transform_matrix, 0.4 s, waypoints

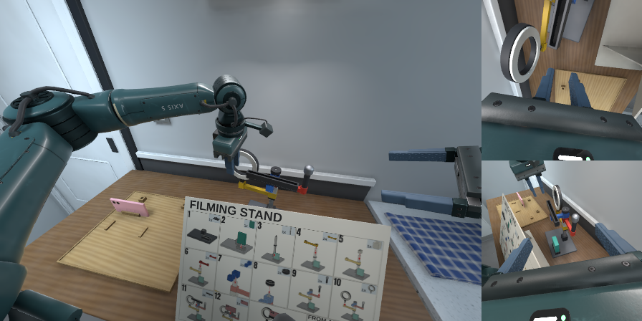R 417 -206 351, 47 80 -37, 88 -42 21, 110. L 493 129 269, 19 4 -98, -97 16 -19, 27. Base. Camera 117 20 531, 83 19 -53, 22 -97 0
right matrix: -0.012 0.882 0.471 0.417 0.429 -0.421 0.799 -0.206 0.903 0.211 -0.373 0.351; gripper: 0.110
left matrix: -0.149 -0.969 0.195 0.493 -0.987 0.158 0.036 0.129 -0.066 -0.187 -0.980 0.269; gripper: 0.027
base: 0.000 0.000 0.000

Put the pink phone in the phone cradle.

right matrix: -0.011 0.882 0.471 0.417 0.429 -0.421 0.799 -0.207 0.903 0.211 -0.374 0.351
left matrix: -0.096 -0.950 0.297 0.480 -0.993 0.113 0.042 0.267 -0.074 -0.291 -0.954 0.225
